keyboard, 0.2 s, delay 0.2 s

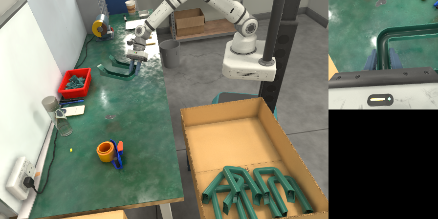R -250 726 1125, -31 74 -60, -89 -1 45, 28. Camera 1143, -7 67 74, 99 11 0

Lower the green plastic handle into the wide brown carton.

> d20 s12 i1 x6
